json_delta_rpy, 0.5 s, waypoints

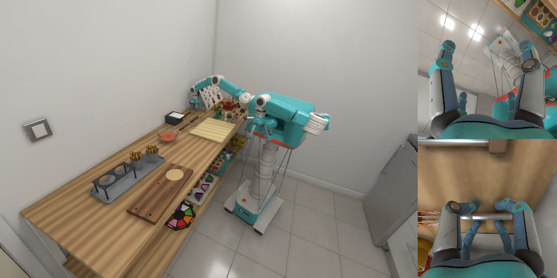R 34 -836 873, -8 0 -100, -51 -86 4, 41, tips 0 -27 123, 27 0 122, 0 27 123, -27 0 123. L 355 -4 1067, 0 0 -100, 0 -100 0, 126, tips 0 73 123, 73 0 123, 0 -73 123, -73 0 123. Base. Camera 1339 401 1638, -67 -53 -53, -65 76 6

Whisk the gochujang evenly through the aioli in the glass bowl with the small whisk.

{"right": {"position": {"x": -2.8, "y": -0.3, "z": -2.2}, "rotation": {"roll": 0.1, "pitch": 0.4, "yaw": 0.9}, "grip": 0.20, "thumb": {"thumb_x": 0.0, "thumb_y": 11.0, "thumb_z": 0.0}, "index": {"index_x": -10.0, "index_y": 0.0, "index_z": 1.0}, "middle": {"middle_x": 0.0, "middle_y": -12.0, "middle_z": 0.0}, "ring": {"ring_x": 12.0, "ring_y": 0.0, "ring_z": 0.0}}, "left": {"position": {"x": -1.0, "y": -1.2, "z": 0.2}, "rotation": {"roll": 0.1, "pitch": 0.0, "yaw": 0.0}}, "base": {"forward": 0.4, "left": 0.0, "turn_left": 0.0}}
